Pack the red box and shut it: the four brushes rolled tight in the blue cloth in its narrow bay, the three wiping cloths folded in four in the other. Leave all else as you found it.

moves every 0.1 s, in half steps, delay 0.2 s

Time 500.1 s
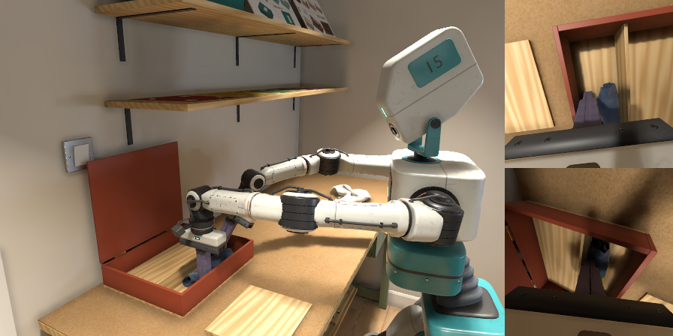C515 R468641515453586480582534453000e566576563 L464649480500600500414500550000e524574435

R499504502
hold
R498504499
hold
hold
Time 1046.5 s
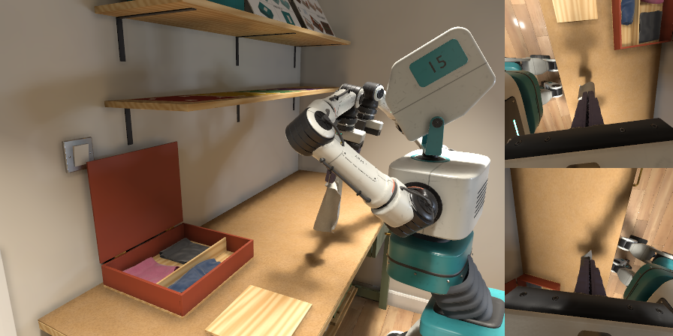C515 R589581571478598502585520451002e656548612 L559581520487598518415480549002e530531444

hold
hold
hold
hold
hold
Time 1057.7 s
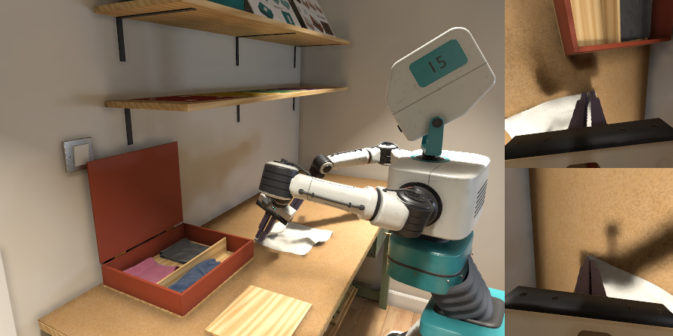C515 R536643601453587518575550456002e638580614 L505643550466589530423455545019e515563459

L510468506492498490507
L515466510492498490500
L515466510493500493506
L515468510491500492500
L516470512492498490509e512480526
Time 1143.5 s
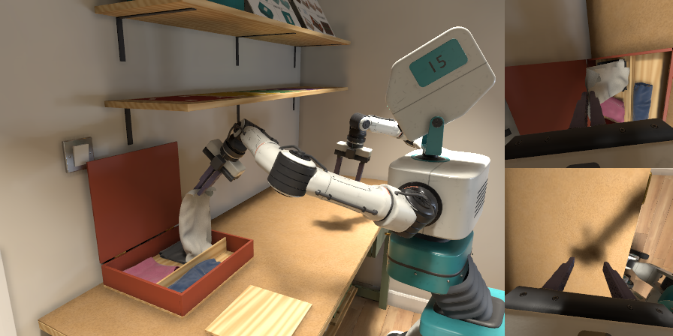C515 R591611594485599509585517450070e667562617 L456590524441574530566567466006e520551433

L518480490502494504500
L517478492501494503500
L514478492500494500500
L510480495500496500500
L505486496500496500500
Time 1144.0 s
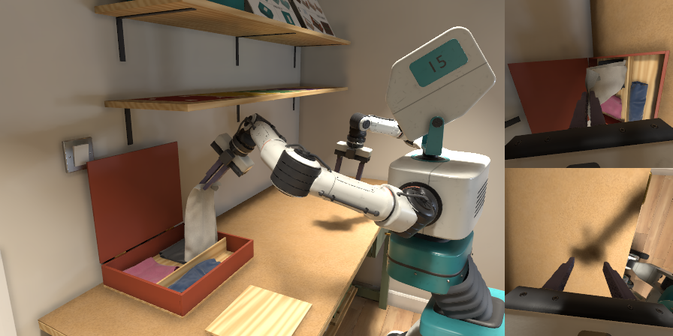C515 R591611594485599509585517450070e667562617 L461585521437572529566569470006e521550430

L504492498
hold
L500500500
hold
hold
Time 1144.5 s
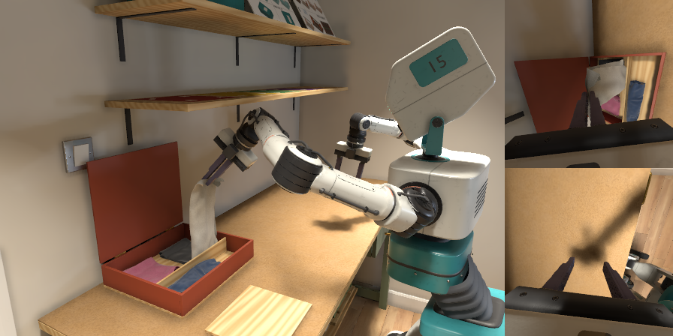C515 R591611594485598509585517450070e667562617 L463581520437573527567569472006e522548430

hold
hold
hold
hold
hold
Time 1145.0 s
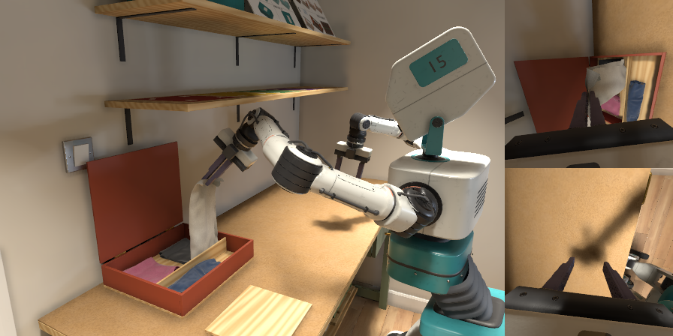C515 R591611594485598509585517450070e667562617 L463581520437573527567569472006e522548430

hold
hold
hold
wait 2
L498504496
L495506492502500501500
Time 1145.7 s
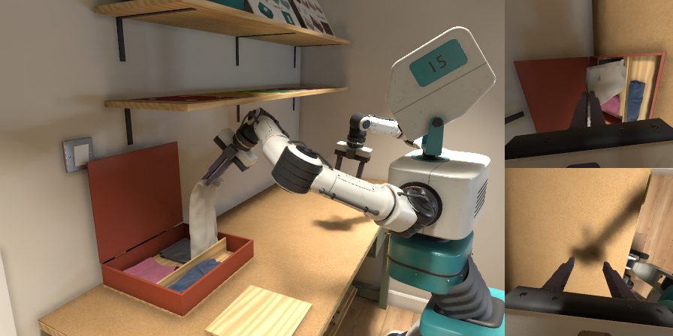C515 R591611594485598509585517450070e667562617 L463581520437573527567569472006e522548430

L493512489
L491514487
L492516495499500502500e502502494
L490516505499502502500e499500502
L490516512e496504507
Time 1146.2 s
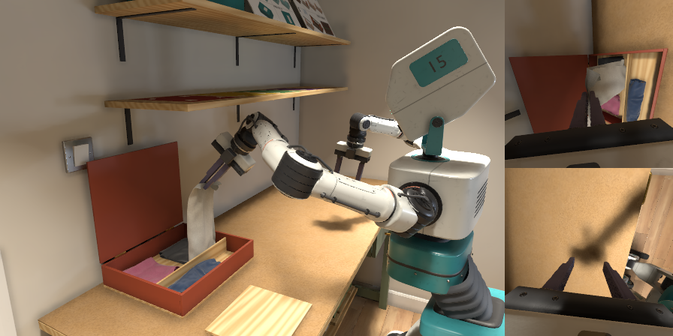C515 R591611594485598509585517450070e667562617 L461584517436572527566569472006e522550428

L490518512500502500500e495506508
L489514514500502500500e496502510
L486512515501504498500
L486512515
L484512514500502500500
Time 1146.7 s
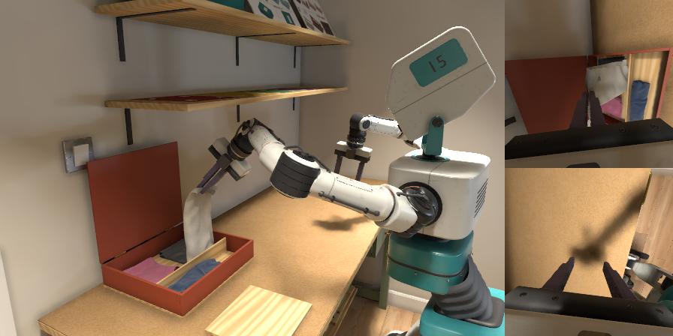C515 R591610594485598509585517450070e667562617 L458588521437572528565569470006e521551430

L485510516500504500500
L486512515
L485512512499502497500
L483512513
L484512514501502498500
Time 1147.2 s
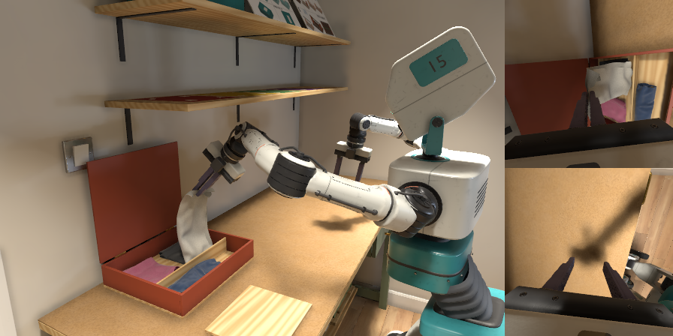C515 R591611594485598509585517450070e667562617 L454592525439573530565568468006e519552433

L485514512500502500500
L485514512498502499500
L485512512
L484512511501502498500
L484512511501502498500
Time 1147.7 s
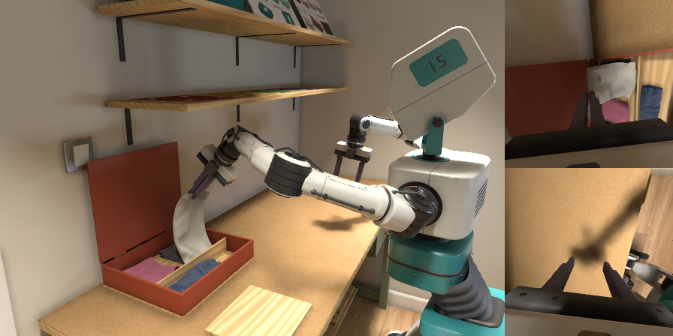C515 R591611594485598509585517450070e667562617 L450595528440574530566567466006e518553438

L485514512499502497500
L485514512
L485514509498502499500e499496521
L485516509499502497500e498498522
L485514509499502497500
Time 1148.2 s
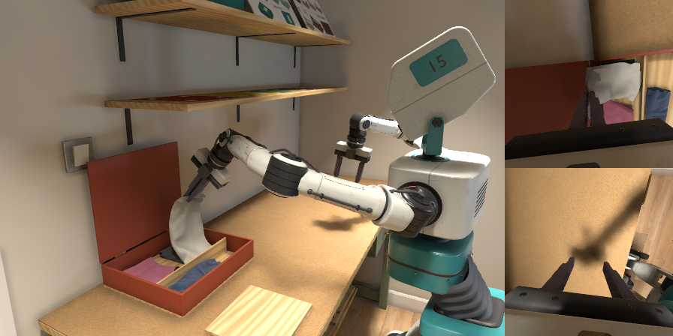C515 R591611594485598509585517450070e667562617 L445599531443576531567565464006e517555442

L485514509499502497500
L485514509499502497500
L485514509
L485516509498500499500
L484514511497502498500
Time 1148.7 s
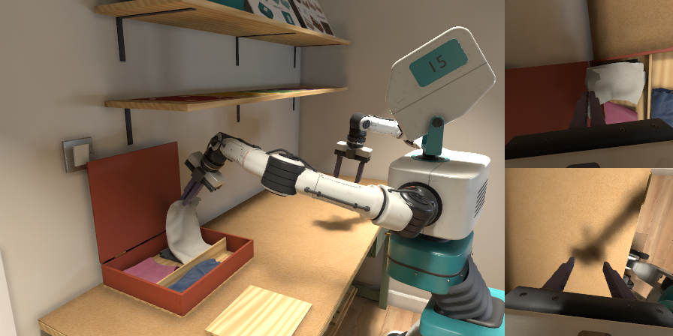C515 R591611594485598509585517450070e667562617 L441603534446578531568563462006e516556448

L485514509498502496500
L485514509
L486518508499500497500
L489520507
L487520506499500497500
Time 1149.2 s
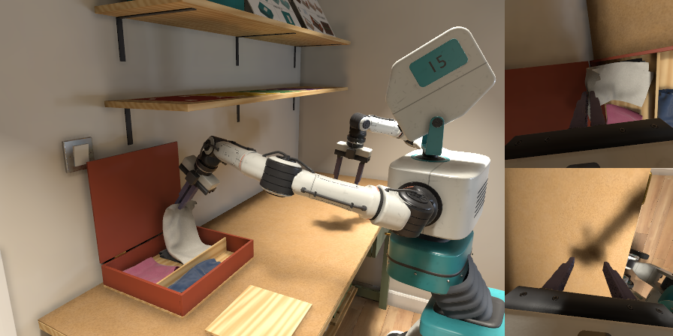C515 R591611594485598509585517450070e667562617 L437608536448580530569560460006e516559454

L487518506498500499500
L489518507498500499500
L489520507498500496500
L489520507
L490520505
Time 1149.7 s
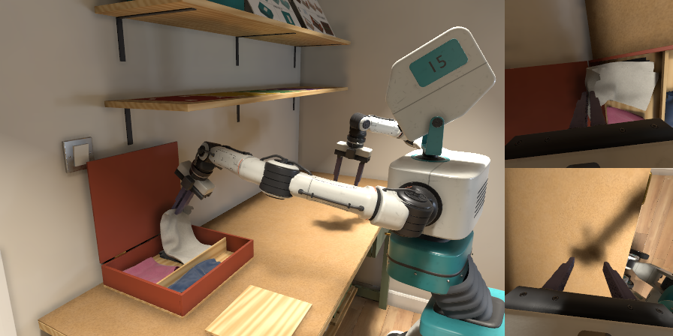C515 R591611594485598509585517450070e667562617 L434613538450581529570558459006e515562460

L491514504498500499500
L493510503
hold
L497502501
hold
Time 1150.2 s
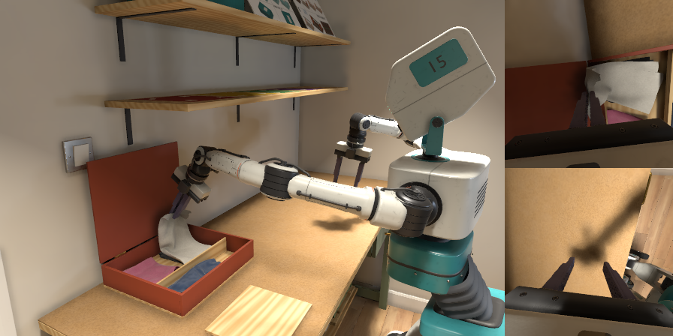C515 R591611594485598509585517450070e667562617 L431617539451583528571556458006e516565466

L500500500
hold
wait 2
L504504498501500498500
L506508494501502498500
L508512491500504500500
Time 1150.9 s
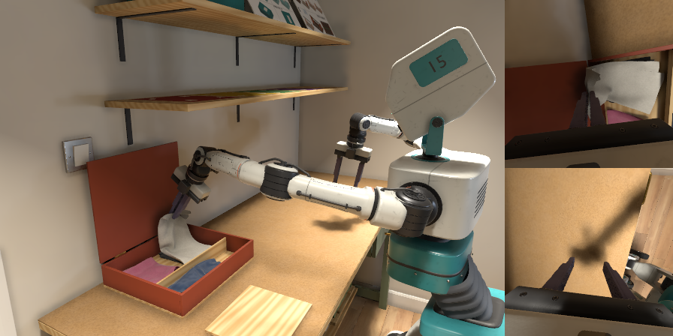C515 R591611594485598509585517450070e667562617 L431617539451583528571556458006e516566466

L511514490500504500500
L511514490502504501500
L514516490502506501500
L515514488500506500500
L515512488e500494474
